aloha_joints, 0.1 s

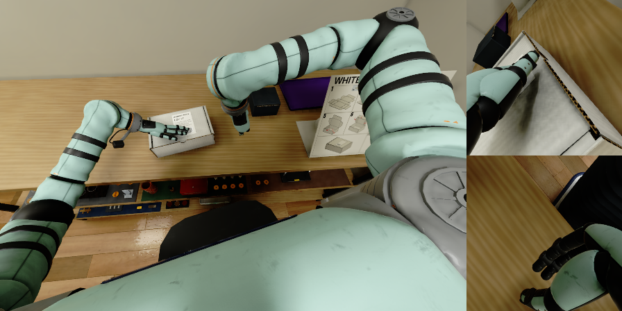R joints 88 53 -79 125 120 -112 -45, 397 -148 1034, 69 -22 -69, -71 -1 -71, 21, tips 13 23 105, 18 56 106, 4 56 106. L joints 41 32 -28 82 108 -93 -31, 487 122 898, 0 -8 -100, -1 100 -8, 27, tips 47 -87 62, 22 -121 81, 5 -132 81. Torso joints 303. Base. Head -17 58. Camera 90 -19 1413, 44 -16 -88, -29 -96 2
[0.716, 0.565, -0.494, 1.437, 1.891, -1.629, -0.536, 0.33, 0.047, -0.087, 0.062, 0.022, -0.121, 0.081, 0.005, -0.132, 0.081, 1.536, 0.923, -1.377, 2.177, 2.096, -1.963, -0.784, 0.26, 0.013, 0.023, 0.105, 0.018, 0.056, 0.106, 0.004, 0.056, 0.106, 0.303, 0.000, 0.000, 0.000, -0.300, 1.018]

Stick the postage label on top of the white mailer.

[0.726, 0.561, -0.511, 1.430, 1.872, -1.633, -0.519, 0.29, 0.048, -0.087, 0.063, 0.022, -0.121, 0.081, 0.003, -0.129, 0.086, 1.534, 0.924, -1.376, 2.173, 2.095, -1.962, -0.790, 0.25, 0.013, 0.023, 0.105, 0.018, 0.056, 0.106, 0.004, 0.056, 0.105, 0.303, 0.000, 0.000, 0.000, -0.299, 1.018]
